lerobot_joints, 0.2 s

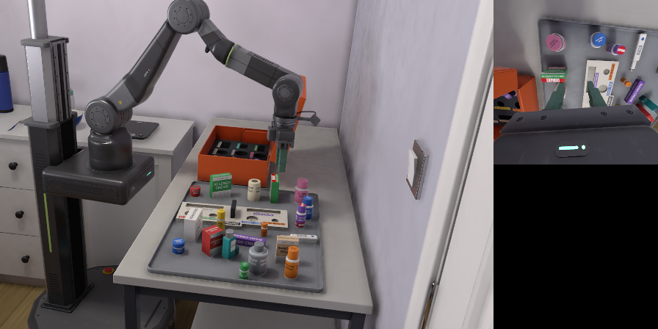R joints 3 46 63 0 70 -20, 654 -100 979, 0 0 -100, 28 -96 0, 44. Torso joints 457. Camera 800 -1412 1511, -17 91 -38, 98 21 6
{"j1.pos": 3.4, "j2.pos": 46.2, "j3.pos": 63.5, "j4.pos": 0.2, "j5.pos": 70.4, "j6.pos": -19.8, "grip.pos": 40, "t1.pos": 456.9}

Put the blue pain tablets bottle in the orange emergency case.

{"j1.pos": 4.9, "j2.pos": 53.0, "j3.pos": 51.6, "j4.pos": 0.0, "j5.pos": 75.0, "j6.pos": -22.7, "grip.pos": 40, "t1.pos": 456.9}
